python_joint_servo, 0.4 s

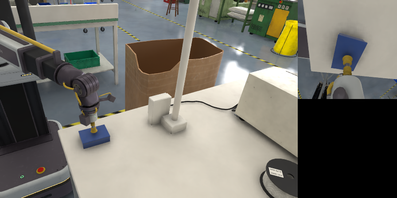R joints -27 86 67 57 0 -82 -90, 598 285 41, 7 4 -100, 88 46 7, 40. Torso joints 524. Camera 1200 132 592, -70 45 -55, 50 86 7
arm.servo_j([-0.478, 1.505, 0.067, 0.057, 0.003, -1.430, -1.572])
arm.gripper.move(0.040)
torso.move(0.524)

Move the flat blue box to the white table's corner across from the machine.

arm.servo_j([-0.477, 1.625, 0.041, 0.031, 0.008, -1.394, -1.574])
